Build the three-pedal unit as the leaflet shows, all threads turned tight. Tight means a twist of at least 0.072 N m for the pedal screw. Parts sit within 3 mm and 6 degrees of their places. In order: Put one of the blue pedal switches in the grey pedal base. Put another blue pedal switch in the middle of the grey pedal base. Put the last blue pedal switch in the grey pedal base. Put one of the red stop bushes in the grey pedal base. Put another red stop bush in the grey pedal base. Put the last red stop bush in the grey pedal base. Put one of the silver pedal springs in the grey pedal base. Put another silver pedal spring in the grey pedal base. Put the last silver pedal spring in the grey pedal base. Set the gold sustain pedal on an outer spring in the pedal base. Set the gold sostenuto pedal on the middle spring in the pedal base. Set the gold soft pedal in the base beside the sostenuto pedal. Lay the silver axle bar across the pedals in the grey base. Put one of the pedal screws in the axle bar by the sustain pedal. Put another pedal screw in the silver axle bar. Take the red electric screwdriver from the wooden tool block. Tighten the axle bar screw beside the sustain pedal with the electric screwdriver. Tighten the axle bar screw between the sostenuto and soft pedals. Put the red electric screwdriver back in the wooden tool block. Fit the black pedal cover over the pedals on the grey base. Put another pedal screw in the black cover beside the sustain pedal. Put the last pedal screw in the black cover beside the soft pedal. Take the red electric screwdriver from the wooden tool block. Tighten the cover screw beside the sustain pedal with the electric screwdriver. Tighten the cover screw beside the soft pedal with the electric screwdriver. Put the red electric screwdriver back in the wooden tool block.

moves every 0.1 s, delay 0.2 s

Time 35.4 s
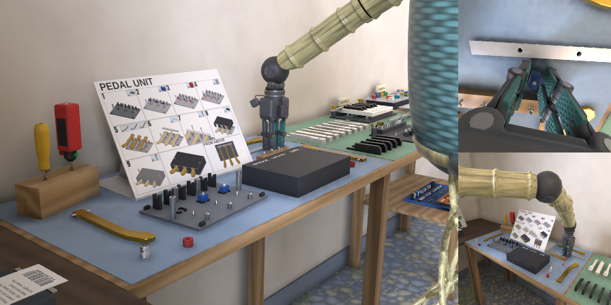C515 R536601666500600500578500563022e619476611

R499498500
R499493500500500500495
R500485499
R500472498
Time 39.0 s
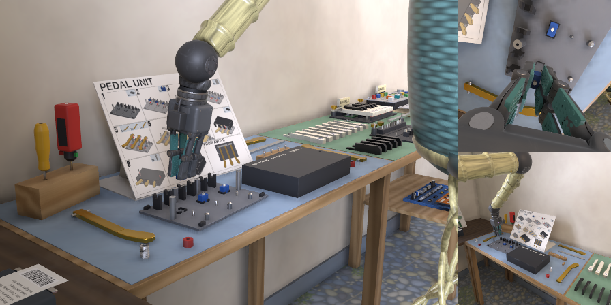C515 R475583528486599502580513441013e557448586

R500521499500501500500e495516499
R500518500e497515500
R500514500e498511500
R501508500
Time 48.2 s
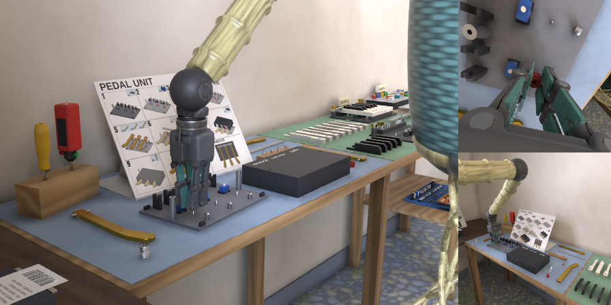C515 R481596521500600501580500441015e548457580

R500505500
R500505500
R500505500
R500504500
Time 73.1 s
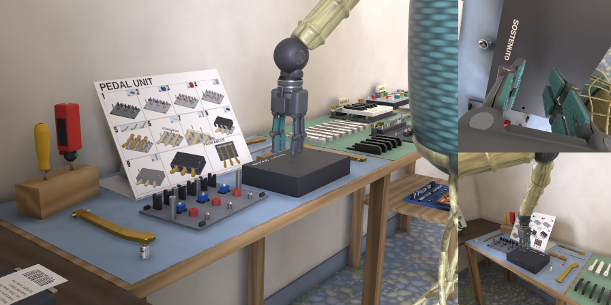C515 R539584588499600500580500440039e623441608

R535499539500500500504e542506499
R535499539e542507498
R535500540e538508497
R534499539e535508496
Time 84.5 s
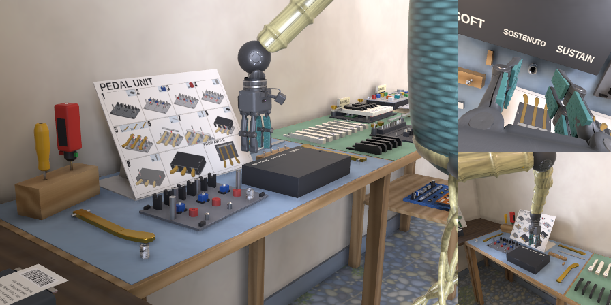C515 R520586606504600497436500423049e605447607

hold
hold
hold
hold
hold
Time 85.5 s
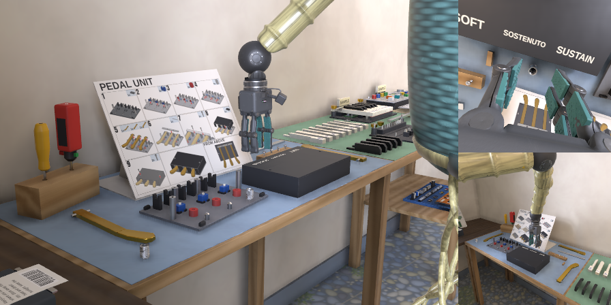C515 R520587606504600497436500424049e605447607

R500499501500500500475
R500500501
R500500501
R500500501
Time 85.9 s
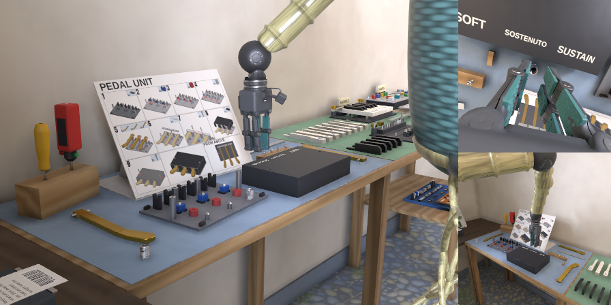C515 R520586606504600497436500424024e606447607

R500500500
R500505499
R500511499
R500515500
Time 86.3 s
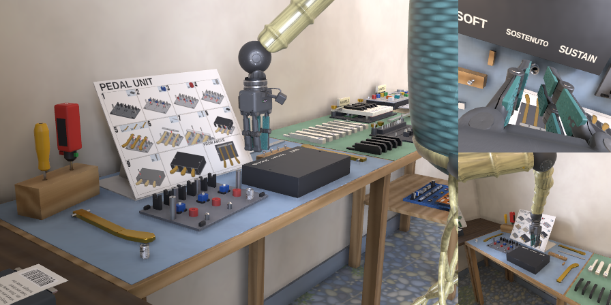C515 R520587607504600497436500424024e606447607

R500517500
R500517500e496513501
R500517499
R500516499
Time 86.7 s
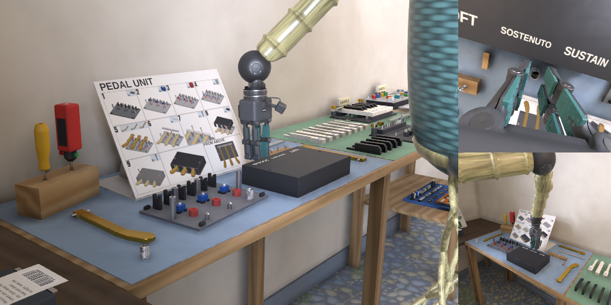C515 R520594607504600497436500423024e603450607

R500513499
R500507499
hold
hold
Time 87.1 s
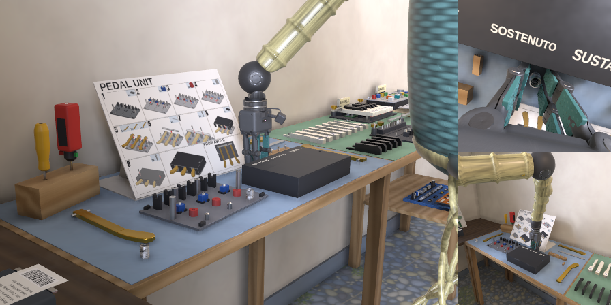C515 R520600606504600497436500424024e601455607

R500499500500500500488
hold
hold
hold
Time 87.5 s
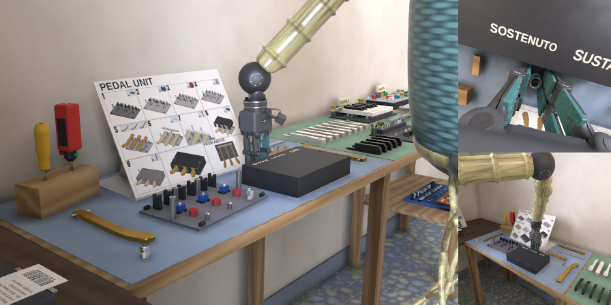C515 R520600607504600497436500424014e601455607

R500496499
R499490499500500500496
R499478499e510489501
R500465497
R498462488
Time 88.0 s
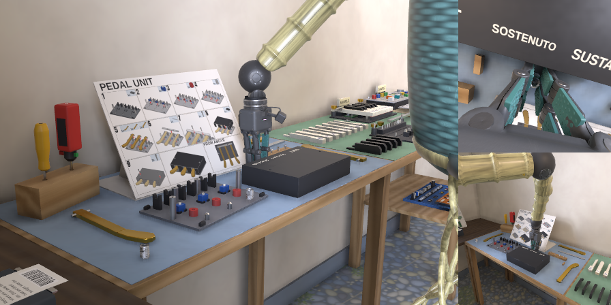C515 R520599607504600497436500424014e601454607

R493469473501499500500
R489481459501499500500e489482494
R487491451501499500500e482489493
R486498447500498501500e474491491
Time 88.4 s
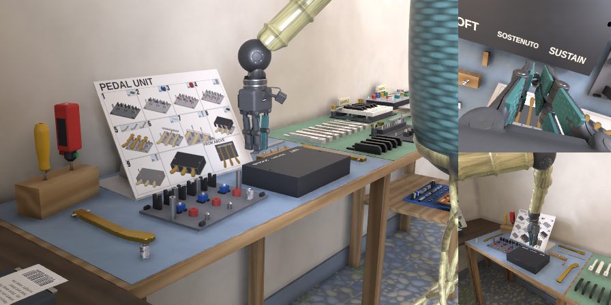C515 R519584601503600497436500423014e604444606

R487500447e470492489
R487500447500499501500e469494488
R487500447e469495487
R487500447501499501500e468494486
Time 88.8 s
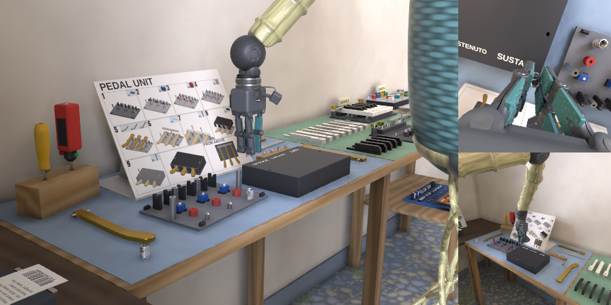C515 R513582579503600498438500422014e593439602

R487500448e466496484
R486500447500498501500e464497482
R486499447e465499481
R488501451500499501500e468500482
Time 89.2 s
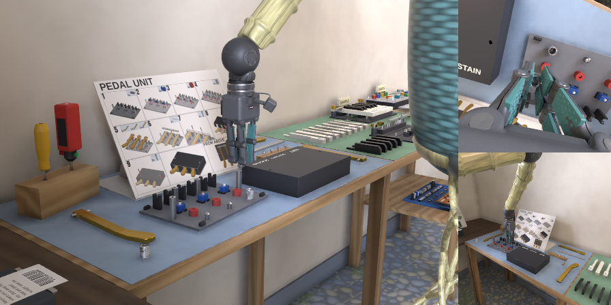C515 R507582556501600500438501421014e578437595

R490505459e471505484
R493511472500499501500e477509488
R497518487e485513494
R500520497e491516498
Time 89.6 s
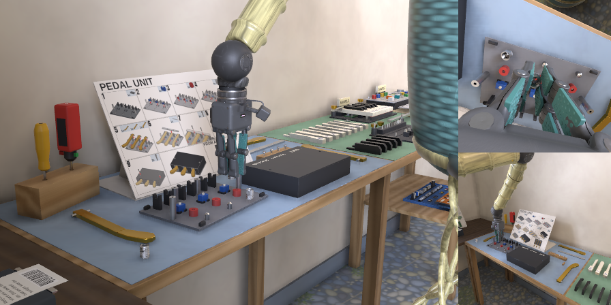C515 R502583535500600501440501420014e564437587

R500517501e495513500
R500511500500500500500
hold
R500500500
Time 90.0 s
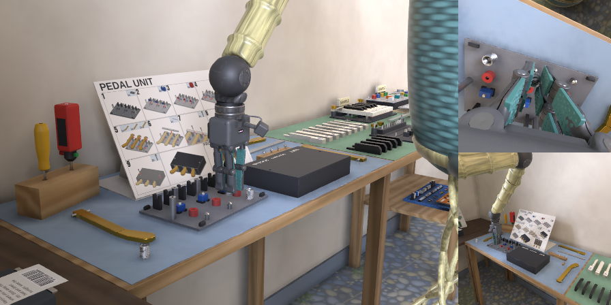C515 R501591532500600500440500420014e559443586

R500500500
hold
hold
hold
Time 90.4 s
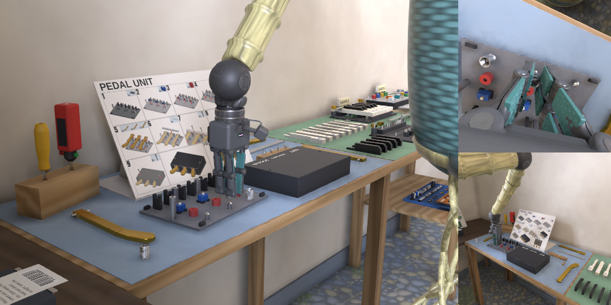C515 R501592532500600501441500420014e558443585

R500501499
R500503500
R500505500
R500505500
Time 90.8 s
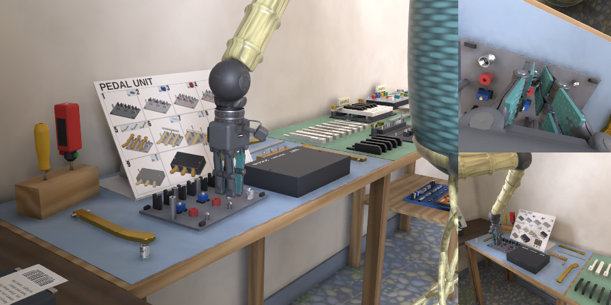C515 R501592532500600501441500420014e558444585

R500505499
R501504499
R501505500
R500505500
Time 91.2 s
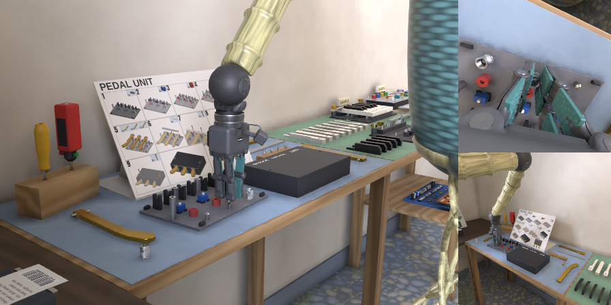C515 R501595532500600501441500420014e557445585

R500505500
R500504500
R500504500
R500504500
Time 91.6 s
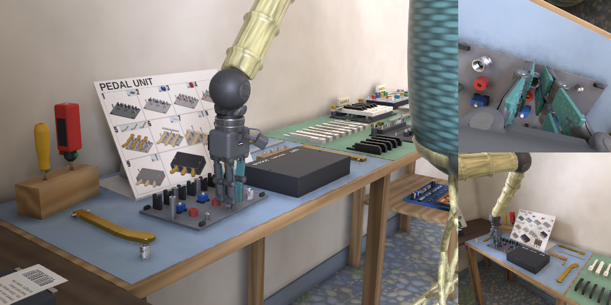C515 R501597532500600501441501420014e556447585

hold
hold
hold
R500500500500500500510
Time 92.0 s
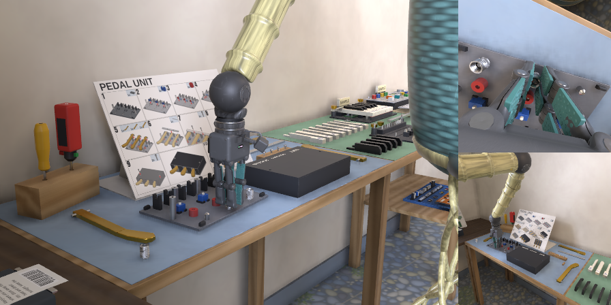C515 R501598532500600501441501420014e556448585

hold
hold
hold
R499496499e503500502
R499490498
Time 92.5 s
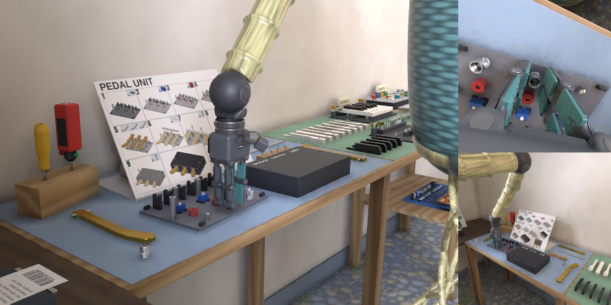C515 R501598532500600501441500420024e556448585

R494485491500500500503
R485483478
R478487465500500500504e477497481
R472493457e471504477
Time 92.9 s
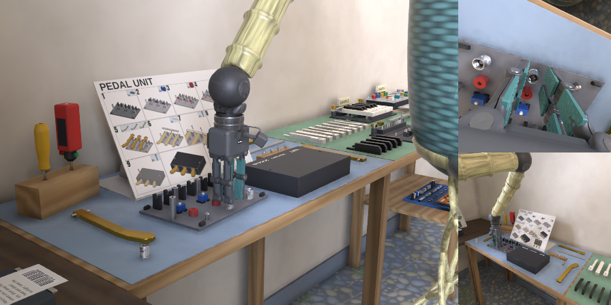C515 R500595531500600501440500420026e556445584

R470496454500500500504e467507472
R471497454e467507470
R470496454500500500504e470507471
R470496454e471508470
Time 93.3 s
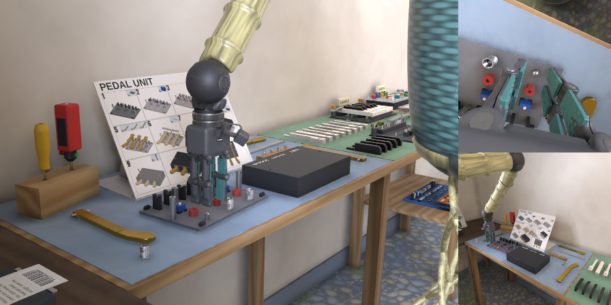C515 R488591513500600501440501420035e544446574

R470497454499500500505e472509469
R470497455e474509469
R471497456500500501503e476509469
R474498459500500501500e478511470
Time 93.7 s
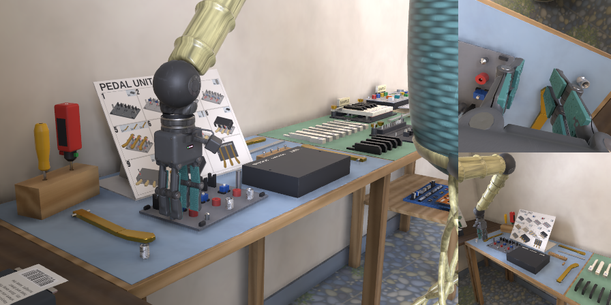C515 R477589496501600501440501420043e531449561

R480502469
R489509484
R497510494
R500505499
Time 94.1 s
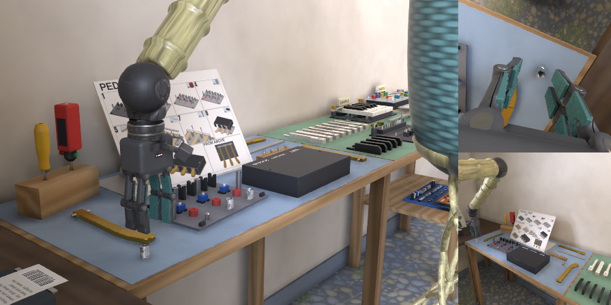C515 R464589476500600501440501420048e521454548

hold
hold
hold
R499505501500500500490
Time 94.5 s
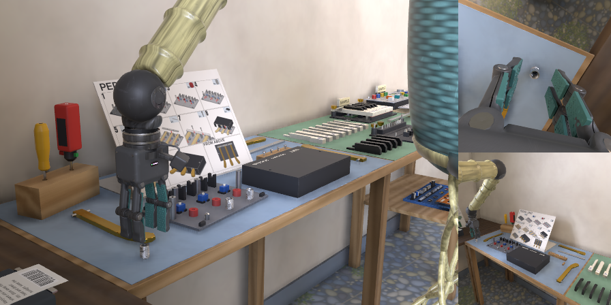C515 R463591475500600500440500420048e520456546

R498511501500500500483
R498515501
R499516501500500500494e498515499
R500514501
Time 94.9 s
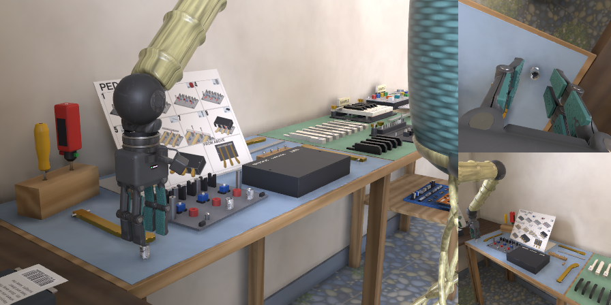C515 R463593475500600500440500420043e519457546

R500511500
R500506500
hold
hold
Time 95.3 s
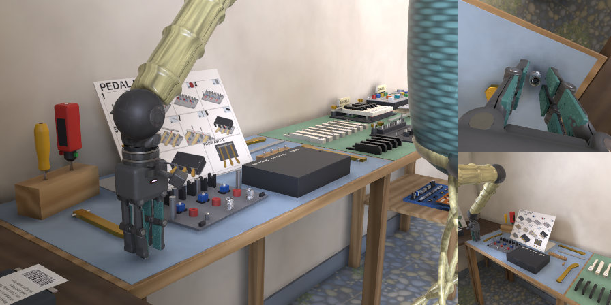C515 R462600475500600500440500420028e519462545

R500499500500500500483
hold
hold
hold
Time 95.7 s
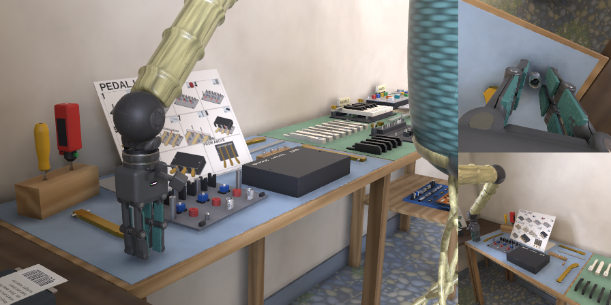C515 R462600475500600500440500420022e518463545

R500499500
R501494501500500500496
R503488504
R510484515e510485515
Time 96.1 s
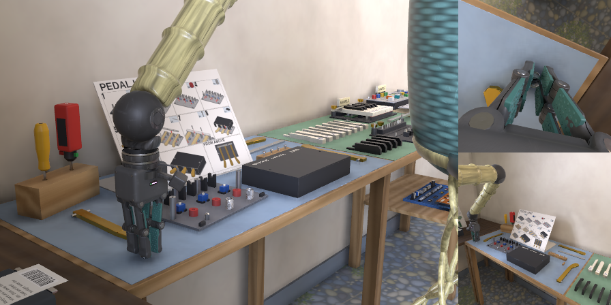C515 R462600475500600500440500420014e518462545

R518484527e517483525
R525486537e523481532
R527488543e526481533
R528490544e528482533
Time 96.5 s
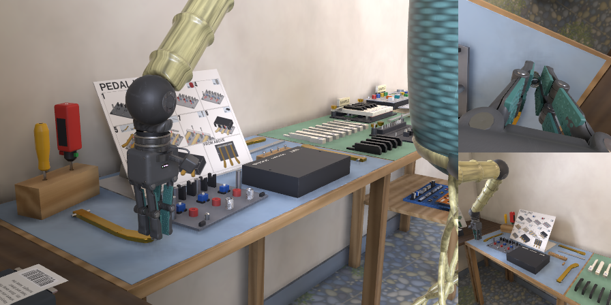C515 R468594484500600500440500420014e523456551

R529490543e530483533
R528490542e529484529
R526492541e529486527
R521499532e523493521
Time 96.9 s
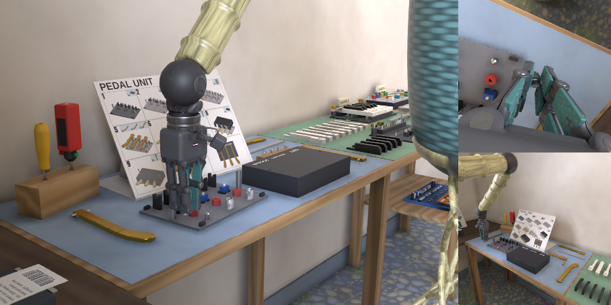C515 R480589503500600500440500420014e535448566

R515506523e514502514
R507512511e504507506
R502513504501500500500e498507500
Re497505498
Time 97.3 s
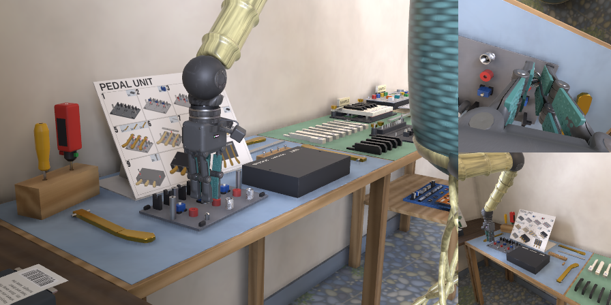C515 R489589516500600500440500420014e545445575

R500502500
hold
hold
hold
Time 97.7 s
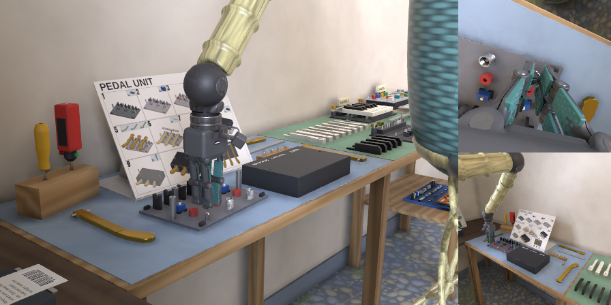C515 R489592516500600501440501420014e545447575

R500501499
R500503499
R500505500
R500505500
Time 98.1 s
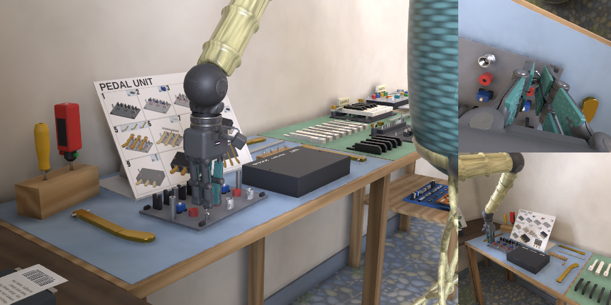C515 R489593516500600501440501420014e545447575

R500505499
R501505499
R501505500
R500505500
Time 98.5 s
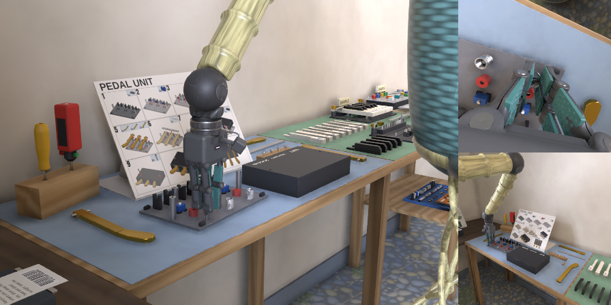C515 R489595516500600501440500420014e544448575

R500505500
R500505500
R500504500
R500504500
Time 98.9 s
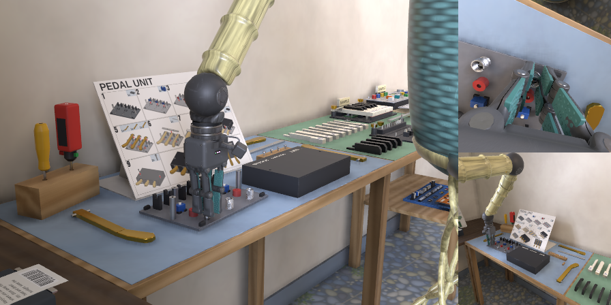C515 R489597516500600501441501420014e543450575

hold
hold
R500500500
hold
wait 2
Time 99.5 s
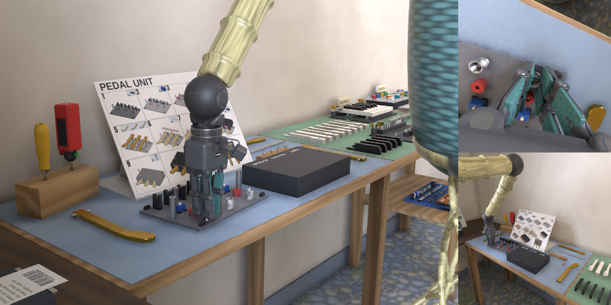C515 R489598516500600501440501420014e543451574

R500500500500500500510
hold
hold
hold
R500498500
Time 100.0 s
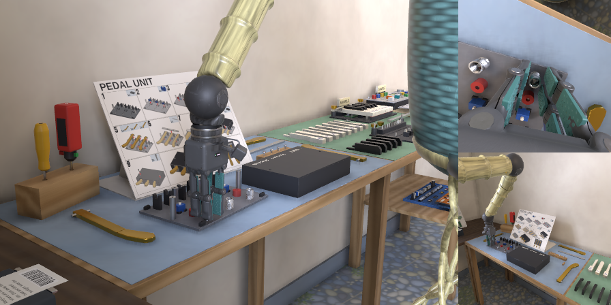C515 R489598516500600501440500420024e543451574

R500493500
R498486499
R495475499500501500500e505484501
R487471497500501500509e504485500
R471481495500502500500e494496493
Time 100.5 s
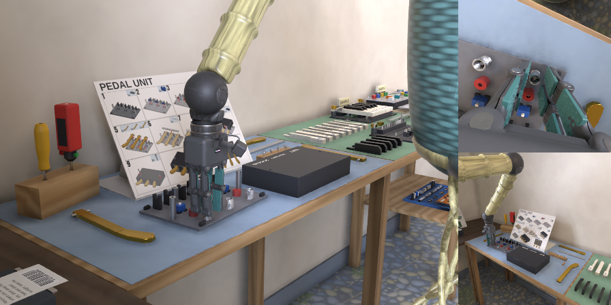C515 R489596516500600501440500420024e543448574

R457494493500504499516e484507486
R450499492500504499500e480514483
R450500492500503500508e480517483
R451500492500503501500e480518482
